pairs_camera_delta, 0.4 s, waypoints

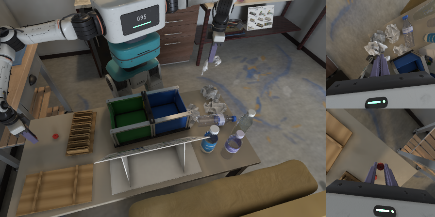R -643 149 891, 0 62 79, -69 -57 44, 27. L 249 -258 942, -2 62 78, -9 78 -62, 2. Base. Camera 1616, 1 -62 -79

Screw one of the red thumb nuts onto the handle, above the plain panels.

R: position x=+16 y=-102 z=-128 rotation rx=+0.1 ry=-2.0 rz=-2.6 grip=-27 | L: position x=+0 y=+0 z=-1 grip=-2 | base forward=+0 left=+0 turn_left=+0.0
